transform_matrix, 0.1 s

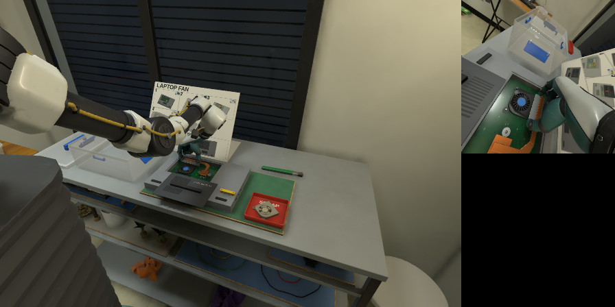R 526 -316 847, -9 2 -100, 38 92 -1, 38, tips 15 9 125, 15 80 125, 7 45 64, -10 42 57, -22 41 52. Base. Camera -274 -514 1406, 84 3 -54, 5 -100 1
matrix: -0.920 0.382 -0.087 0.526 0.381 0.924 0.024 -0.316 0.090 -0.011 -0.996 0.847; gripper: 0.038; thumb: 0.015 0.009 0.125; index: 0.015 0.080 0.125; middle: 0.007 0.045 0.064; ring: -0.010 0.042 0.057; little: -0.022 0.041 0.052
base: 0.000 0.000 0.000

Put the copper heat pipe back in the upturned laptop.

matrix: -0.921 0.381 -0.086 0.526 0.381 0.924 0.023 -0.316 0.088 -0.011 -0.996 0.842; gripper: 0.023; thumb: 0.015 0.018 0.124; index: 0.016 0.073 0.125; little: -0.021 0.041 0.051
